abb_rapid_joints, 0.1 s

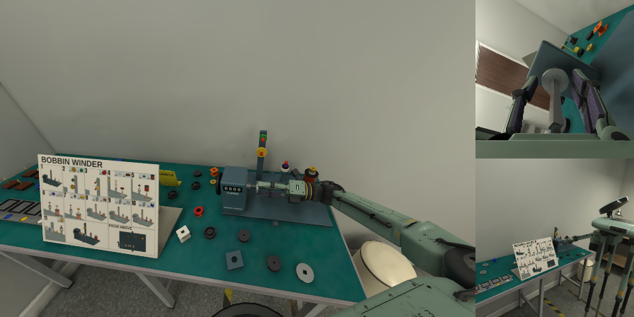R joints 73 100 -116 96 16 74 -55, 675 -18 116, -1 100 0, 47 0 -88, 61. Torso joints 609. Base. Camera 243 12 555, 80 11 -58, 14 -99 0
MoveAbsJ [73.5,99.7,-115.8,96.0,15.8,73.8,-55.2], vmax, fine, tool0;
g_MoveTo 61.2;
Set_torso [608.9];
Set_base [0.0,0.0,0.0];

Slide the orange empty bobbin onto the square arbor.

MoveAbsJ [74.0,99.5,-115.8,94.3,15.3,75.8,-54.8], vmax, fine, tool0;
Set_base [0.0,0.1,0.0];
